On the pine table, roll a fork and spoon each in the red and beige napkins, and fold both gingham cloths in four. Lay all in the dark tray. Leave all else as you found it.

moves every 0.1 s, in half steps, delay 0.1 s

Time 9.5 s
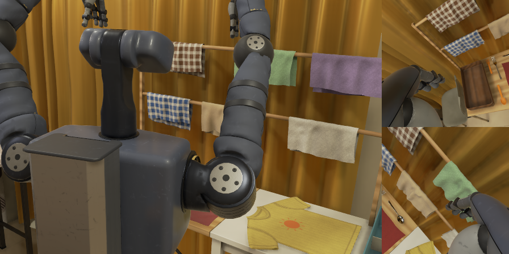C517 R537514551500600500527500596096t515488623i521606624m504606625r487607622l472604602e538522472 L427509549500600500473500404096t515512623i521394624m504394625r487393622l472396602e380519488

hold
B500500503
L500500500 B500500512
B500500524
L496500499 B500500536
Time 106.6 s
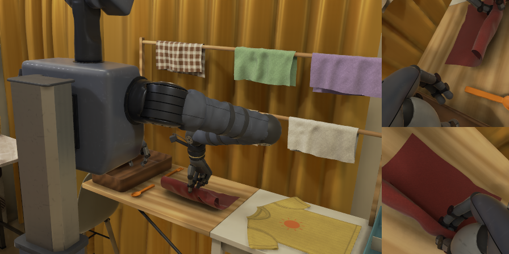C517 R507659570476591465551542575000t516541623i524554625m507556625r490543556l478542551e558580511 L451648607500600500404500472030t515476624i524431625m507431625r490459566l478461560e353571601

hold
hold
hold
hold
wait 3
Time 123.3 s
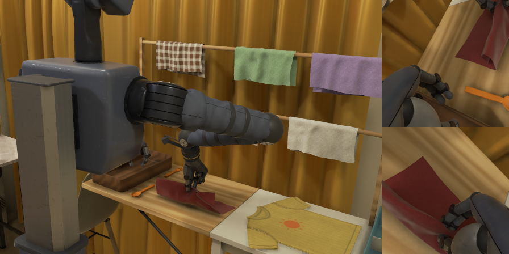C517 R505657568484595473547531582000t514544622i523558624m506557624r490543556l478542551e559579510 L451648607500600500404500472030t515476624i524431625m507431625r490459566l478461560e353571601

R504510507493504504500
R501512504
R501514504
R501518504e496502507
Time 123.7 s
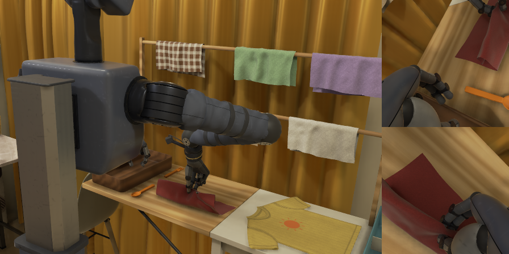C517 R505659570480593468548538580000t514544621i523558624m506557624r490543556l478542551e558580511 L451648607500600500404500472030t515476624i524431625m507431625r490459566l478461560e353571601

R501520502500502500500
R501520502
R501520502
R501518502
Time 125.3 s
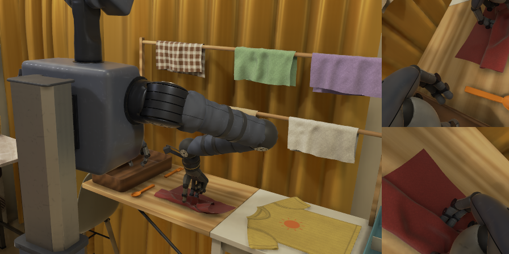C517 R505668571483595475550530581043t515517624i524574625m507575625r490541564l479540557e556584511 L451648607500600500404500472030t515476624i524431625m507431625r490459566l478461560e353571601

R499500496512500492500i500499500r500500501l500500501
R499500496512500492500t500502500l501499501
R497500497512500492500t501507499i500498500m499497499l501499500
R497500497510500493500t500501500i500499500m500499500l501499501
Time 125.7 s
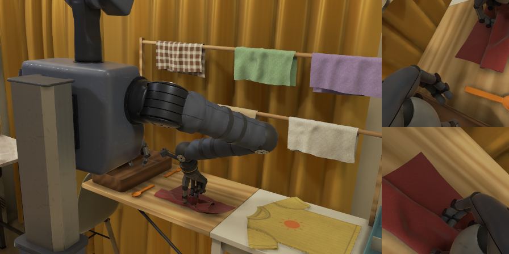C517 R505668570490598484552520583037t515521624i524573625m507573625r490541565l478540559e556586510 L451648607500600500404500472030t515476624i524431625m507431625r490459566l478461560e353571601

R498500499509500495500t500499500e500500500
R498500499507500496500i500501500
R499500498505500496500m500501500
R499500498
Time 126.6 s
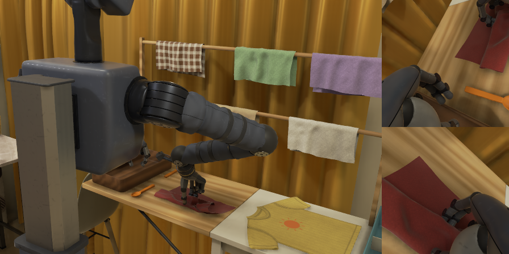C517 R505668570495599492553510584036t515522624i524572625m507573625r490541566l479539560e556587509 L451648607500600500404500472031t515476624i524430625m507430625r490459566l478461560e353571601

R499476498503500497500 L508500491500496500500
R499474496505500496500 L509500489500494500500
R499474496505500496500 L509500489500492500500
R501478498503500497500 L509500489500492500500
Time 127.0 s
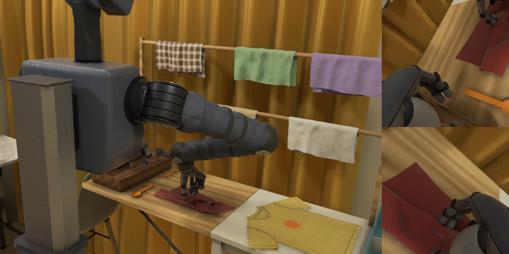C517 R505663570497600495553506585036t515522624i524573625m507573625r490541566l479539560e557586508 L453648605500600500405500468036t515479624i524428625m507428625r490459566l478461560e354573602

R501482498504500499500 L511500486500492500500
R506488492504500499500 L514502483500490500500
R510492484 L517502480500486500500
R518494478501502498500 L520502477500482500500
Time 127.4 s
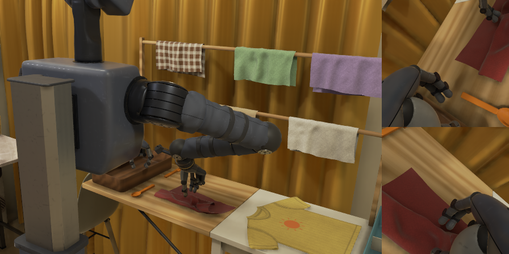C517 R505659569498600498553503585036t515522624i524573625m507573625r490541566l479539560e558585507 L455648602500600500407500462036t515479624i524428625m507428625r490459566l478461560e356576602

R527494471e516486470 L523506472501478502500e533526505
R531496465502502499500e519482461 L527508471500476500500e541530504
R535496462502502499500e521484452 L528510469500474500500
R537496462502502499500e518484449 L528512469500474500500
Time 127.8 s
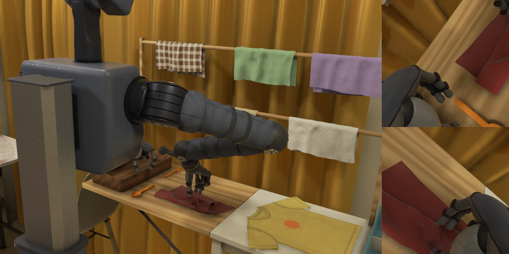C517 R511658563499600499554501584036t515522624i524573625m507573625r490541566l479539560e562582500 L460649596500600500415500448036t515479624i524428625m507428625r490459566l478461560e363582602

R535496462502504499500 L530510468500474500500
R529498466 L529512470502476499500
R527500471 L525514472502478501500
R524502474 L524516474501478502500
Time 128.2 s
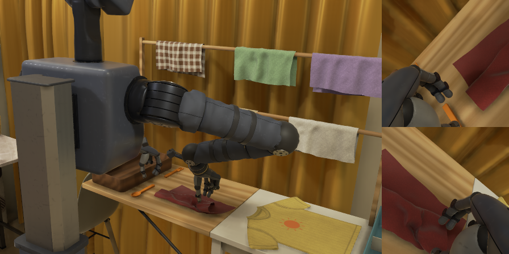C517 R518657555500600501556500583036t515522624i524573625m507573625r490541566l479539560e565579489 L467652589500600500427500432036t515479624i524428625m507428625r490459566l478461560e373591601

R520506477 L525520474500480500500
R517508480 L525524474500482500500
R516508483 L522524477500484500500
R513508488 L518520482500486500500e533520490
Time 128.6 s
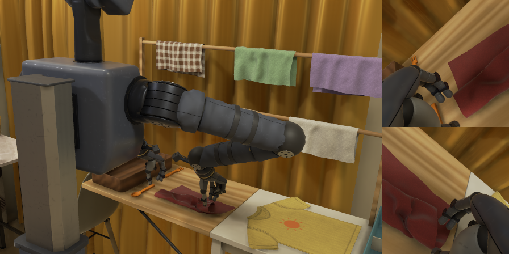C517 R523658550500600500556500583036t515522624i524573625m507573625r490541566l479539560e567577481 L472656584500600500438500421036t515479624i524428625m507428625r490459566l478461560e383599598

R508506491 L511514488500490500500
R503504495 L505506496
hold
L500500500
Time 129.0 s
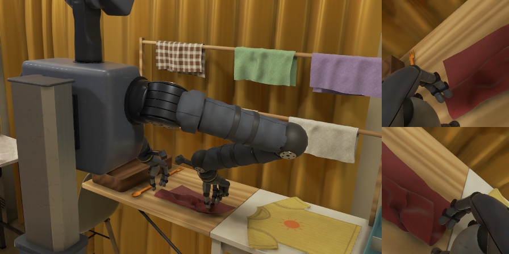C517 R525660548500600500556500583036t515522624i524573625m507573625r490541566l479539560e567577478 L475659581500600500445500417036t515479624i524428625m507428625r490459566l478461560e389602596

hold
Rt500504500i500496500m500496500 Lt500495500i500504500m500504500
R501502502t500505500i500495500m500495500 L500502500t500494500i500505500m500505500
R499506502 L500506500
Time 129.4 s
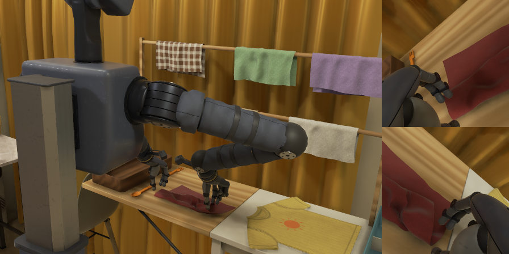C517 R525660548500600500556500583032t515523624i524571625m507571625r490541566l479539560e567577478 L475659581500600500444500417032t515477624i524430625m507430625r490459566l478461560e389602596

R495512504t500504500i500495500m500495500e498504513 L500512500502500499500t500499500
R493516504501500498500t500501500i500499500m500499500e497508518 L501518502t501495499i499503500m500502500l501500499
R493520506t501508498i499496499m500496499r500500499l500501499 L501520502t500498500i500502500m500502500l501500500
R493522506502500499500t500502500i500499500m500499500r500499500l500501500 L501522502t501494498i499503499m500503499l500500499
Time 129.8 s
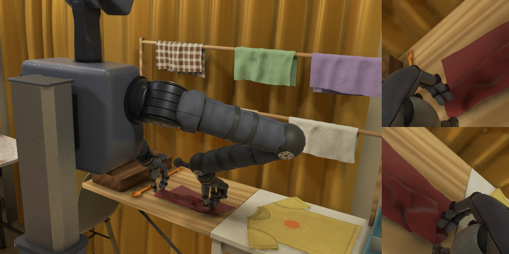C517 R524663549501600501556499583024t515527624i524566625m507566625r490541566l479539560e566578481 L475663581500600501444501417023t515472624i524434625m507433625r490459566l479461559e389603595

R495522506t501509498i499495499m499495499r500500498l500501498 L501522502501500498500t500500501i500501500m500501500l500500501
R493522504502500499500t499500500i500500501m500499500r500500501l500500501 L501522504t500495499i500503499m500503499r500500499l500500499
R493520506t500508498i500496499m500495499r500500498l500500499 L501520502502500499500t501489497i500506499m499506498r500500497l501500498
R493518506t499495502i501503501m500502501r500500501l500499501 L501518502t500502500i500499500m500500501r500500501l501500500
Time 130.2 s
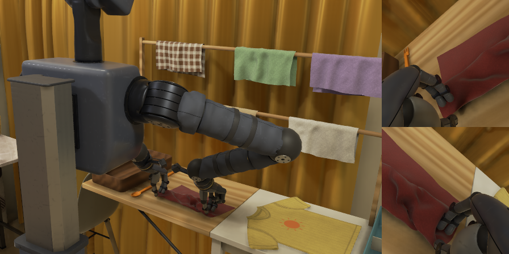C517 R523668550501600502556498583014t516534623i523563625m506563624r490540565l479540559e565582483 L476667582501600501444502417017t515468624i523437625m507436624r490459565l479461559e388605594

R495514504r500500501 L501514502r500500501l500500501
R499508502i500503501 L502508499
R500504500t500494501i500501500 Lt499504501i500498501
L500502500m500498500
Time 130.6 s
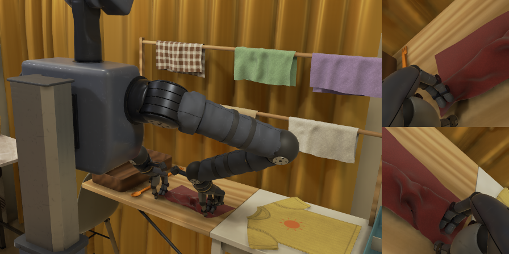C517 R522670551501600502556497583017t515532624i524565626m506564625r490540566l478539559e564584485 L476670582501600502444502417019t515470624i523436625m506437625r490459566l478461560e389606593

Rt500494501 Li501499501
Rt501493501 L501502502500500500500m500498500
hold
Rt501500500i500499499m500499499 Lt500498500i500501500m499500500
Rt501510498i499495499m500495498r500500498l501501498 Lt501491498i499504499m500504499r500500499l501500499
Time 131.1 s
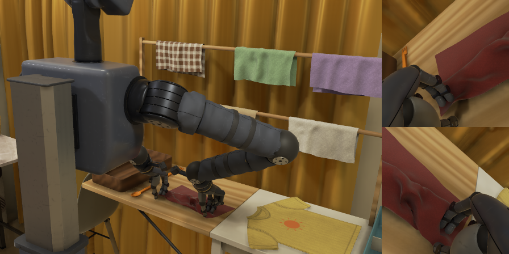C517 R522670551501600502556497583020t515530624i524565625m506564625r490540566l478539559e564584485 L476670582501600502444502417021t515471624i524436626m506435625r490459566l478461560e389606593

Rt502518495i499491498m500491497r500500497 Lt501484496i499508498m500507498r500500497l501500497
R500504500t502520494i499491498m500491497l501501497 Lt502480493i498510496m500510496
Rt501513495r500500497 Lt501487496i499508498m500507498r500500497
Rt500504499i500498499m500498499r500500497l500500498 Lt499512504i501494502m500496503r500500502l500500502
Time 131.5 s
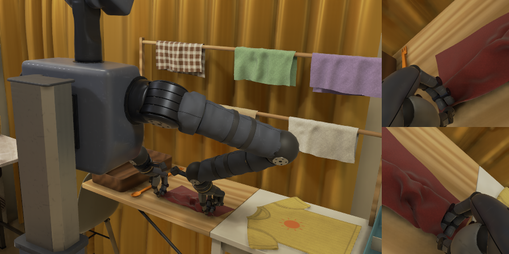C517 R522670551501600502556498583000t516543621i523558624m506558623r490540563l479540557e564584485 L476670582501600502444502417000t516457620i523443623m506442623r490460563l479461557e389606593

Rt500505498i499496499m500496499l500500498 Lt499509503i501495502m500497502r500500503
Rr500500497l500500498 Lt500499500i500501500m500502500r500500501l500500501
Rt501509496i499494498m499494498l500501498 L500502500t501485495i499507498m500507497r500500497l500500498
Rt501510496i499493498r500501497l500501498 Lt502481493i499509497m499509496r500500497l501500497
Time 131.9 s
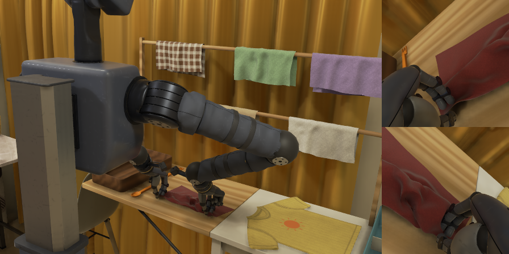C517 R522670551501600502556498583000t516543621i523558624m506557623r490540560l479540554e564584485 L476670582501600502444502417006t516462623i523441625m506441624r490460565l479461559e389606593

Rt501511496m500494498r500501497l500501498 Li499507498r500500497
Rm500494498l500501498 Lr500500497l501499498
Ri499493498r500501498l500501498 Ll501499498
Rt501512495i499492497m499493497 Lm500507498r500500497l500499498
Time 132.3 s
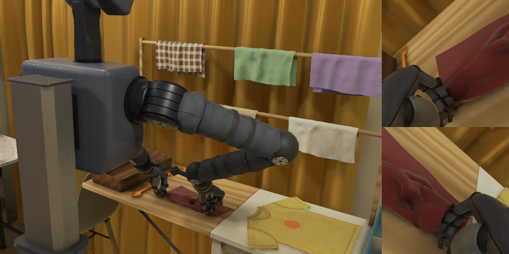C517 R522670551501600502556498583000t516543621i523558624m506557624r490541557l478541552e564584485 L476670582501600502445502417000t516457622i523443624m506443623r490460561l479461555e389606593

Rr500501499 Lt502487495i499507498r500499497l500500498
Rr500502499 Ll500500498
Li499508497m500507497r500499498l500499498
Lt502485494
Lm500508497r500499499l500499499
Ll500499499
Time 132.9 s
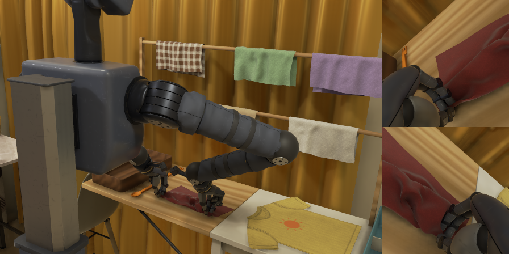C517 R522670551501600502556498583000t516543621i523558624m505557624r490543556l478542551e564584485 L476670582501600502445502417000t516458622i523444624m507444624r490458557l478459551e389606593

Lr499499499
L500500500r499499499
R502498499 L501498502m499508496
R504494499498500501500 L501496502498500501500i498508497
R506490498497500503500 L501492502496500501500
R506486498497500503500 L501486504497500503500
R506484498497500503500 L502484506495500504500
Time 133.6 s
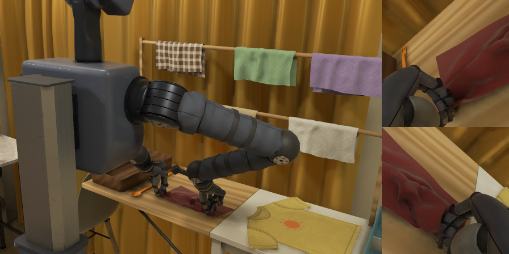C517 R523669550500600501556499583000t516543621i523558624m505556624r490543556l478542551e565583484 L476669582501600500444501417000t516458622i523444624m506444624r490457556l478458551e388606593

R506484498495500504500 L501486504495500504500i499509497
R508484500493500504500 L501488504495500504500e505486511
R509486502493500504500e507478502 L504486505493500504500
R509488503493500504500 L504486507493500504500
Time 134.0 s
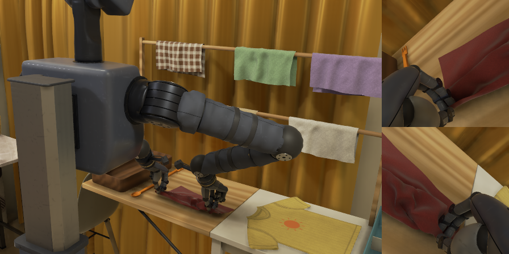C517 R524666550497600497556504583000t516543621i523558624m505556624r490543556l478542551e566580483 L476666583498600497444496417000t516458622i523444625m506445624r490457556l478458551e389603595

R512488505491500505500 L505488511492500507500
R512486507489500505500 L506488513490500507500
R514484511490500507500 L507488515490500507500
R516486512490500507500 L508488514490500507500
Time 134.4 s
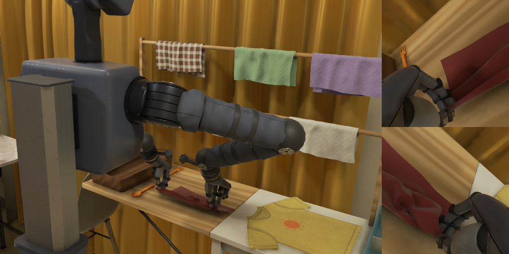C517 R526663551493599490555512582000t516543621i523558624m505556624r490543556l478542551e567575484 L477663585493599490445488417000t516458622i523444625m506445624r490457556l478458551e391601597

R516488510490500507500 L508488514490500507500
R514488511492500507500 L508490512492500507500
R511490509493500504500 L505492511493500504500
R508494506495500504500 L502494508495500504500
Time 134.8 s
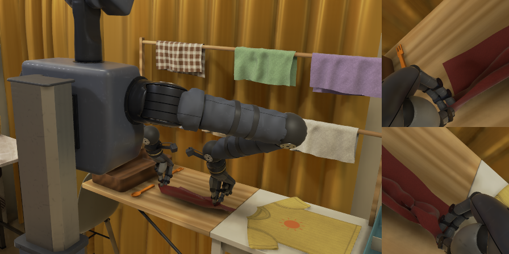C517 R529660553488598483554521581000t516543621i523558624m505556624r490543556l478542551e568572484 L479661588488598483446479419000t516458622i523444625m506445624r490457556l478458551e394598598

R506496505496500501500 L502496506
L501498502498500501500
hold
R499500498
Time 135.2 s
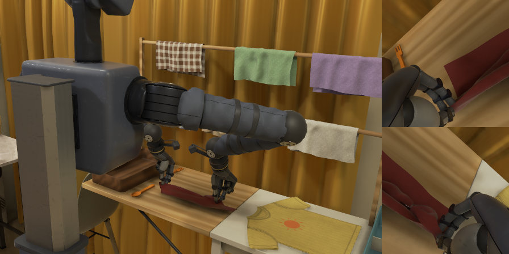C517 R530659554486597480554524581000t516543621i523558624m505556624r490543556l478542551e568571485 L480660589486597480446476419000t516458622i523444625m506445624r490457556l478458551e394597599

hold
R500500500 L501500502
R503500503497500503500 L502500506498500501500
R509502510493500504500 L505502509495500504500
R513504515491500505500 L508504514492500507500
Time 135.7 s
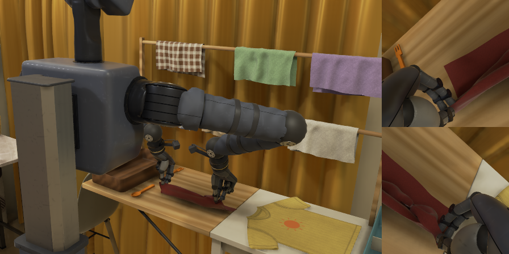C517 R530659554486597479554525580000t516543621i523558624m505556624r490543556l478542551e568571486 L480660589486597479446475420000t516458622i523444625m506445624r490457556l478458551e394597599

R514504519490500507500 L512504517488500508500
R517504522488500508500 L513504521488500508500
R517504522488500508500e497490530 L513504521490500507500
R515504521490500507500 L510506520490500507500
